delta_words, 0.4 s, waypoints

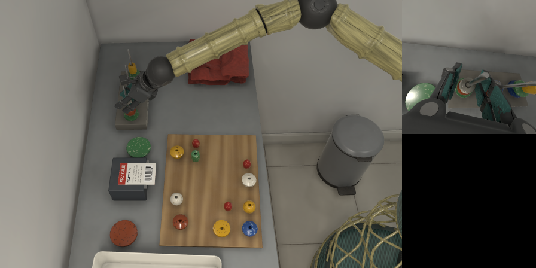R -265 1117 861, -60 79 12, 20 0 98, 41. Base. Camera 1234, -1 84 55, 100 1 0

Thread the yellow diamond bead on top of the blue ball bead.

R right 71 up 13 near 33 ccw 1 B500500500
